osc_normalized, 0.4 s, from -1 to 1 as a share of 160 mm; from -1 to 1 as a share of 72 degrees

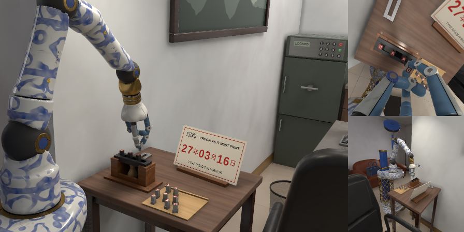R 486 -56 162, 20 -3 -98, -10 -99 1, 24, tips 0 29 102, 13 7 150, -13 8 150. Base. Camera -551 -672 608, 87 41 -28, 43 -90 3

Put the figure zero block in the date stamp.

[0.021, 0.125, -0.064, 0.007, 0.023, -0.012, 0.88, 0.000, 0.000, 0.000, 0.000, 0.000, 0.000, 0.000, 0.000, 0.000, 0.000, 0.000, 0.000]
